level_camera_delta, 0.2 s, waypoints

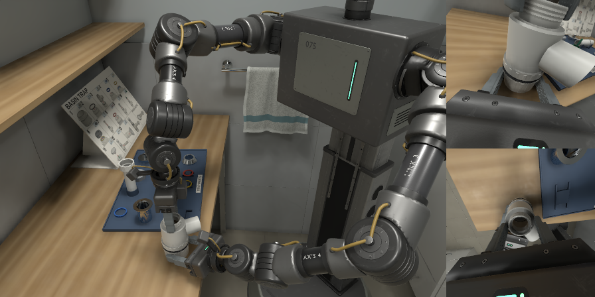R -142 599 601, 0 100 0, -1 0 100, 56. L -132 708 594, -81 32 49, 51 0 86, 65. Base. Camera 729, -1 54 84, 100 2 0

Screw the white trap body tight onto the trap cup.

R500500500499437500500 L500500500500500500490 B500500500
